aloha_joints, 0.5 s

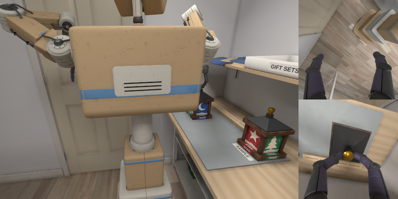R joints 126 2 134 100 40 28 160, 379 -462 244, 0 0 -100, 98 17 0, 22, tips 0 -20 145, 0 19 146. L joints 138 56 -113 136 -84 30 -150, 274 332 338, -1 0 -100, -72 -70 1, 126, tips 0 75 146, 0 -74 147. Torso joints 597. Base. Camera -604 41 543, 93 -12 -36, -13 -99 -1
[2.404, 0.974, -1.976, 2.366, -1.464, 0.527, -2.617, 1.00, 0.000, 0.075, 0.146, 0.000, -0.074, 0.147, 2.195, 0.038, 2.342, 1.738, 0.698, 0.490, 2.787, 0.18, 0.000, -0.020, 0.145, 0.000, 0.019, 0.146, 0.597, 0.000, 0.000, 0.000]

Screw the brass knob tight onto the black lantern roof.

[2.404, 0.974, -1.976, 2.366, -1.464, 0.526, -2.617, 1.00, 0.000, 0.075, 0.146, 0.000, -0.074, 0.147, 2.178, 0.021, 2.311, 1.735, 0.743, 0.480, 2.600, 0.24, 0.000, -0.025, 0.145, 0.000, 0.022, 0.146, 0.597, 0.000, 0.000, 0.000]
